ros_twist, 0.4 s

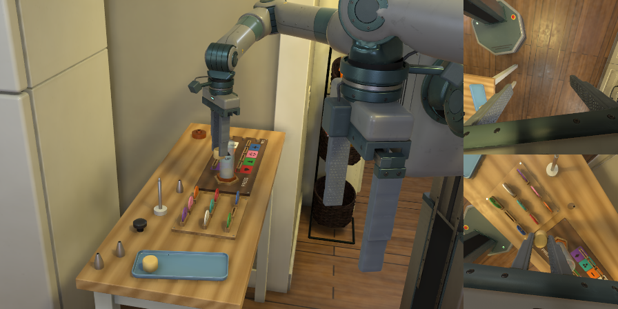R 433 -347 962, 0 1 -100, 40 -92 -1, 30. L 352 434 1215, 0 0 -100, 0 100 0, 128. Base. Camera 564 932 1548, -12 -90 -42, -99 11 3

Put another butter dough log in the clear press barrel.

right_twist: {linear: {x: -0.057, y: -0.177, z: 0.013}, angular: {x: 0.00, y: 0.00, z: 0.00}}
right_gripper: {position: 0.029}
left_twist: {linear: {x: -0.001, y: -0.001, z: 0.001}, angular: {x: 0.00, y: 0.00, z: 0.00}}
left_gripper: {position: 0.128}
cmd_vel: {linear: {x: 0.000, y: 0.000}, angular: {z: 0.000}}
